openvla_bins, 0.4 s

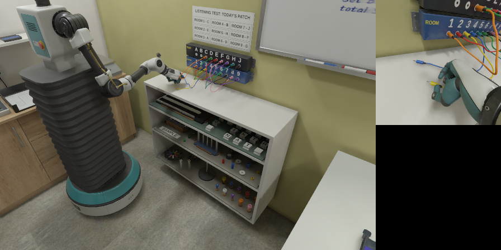R -85 -296 1572, 3 47 88, 99 -11 2, 9, tips 18 30 107, 18 64 108, 6 43 74, -10 41 65, -22 39 60. Base. Camera 1549, -3 -81 -58

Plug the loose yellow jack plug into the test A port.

128 131 131 130 127 126 23 128 128 128 128 128 128 128 128 128 128 128 128 128 128 128 128 128 128
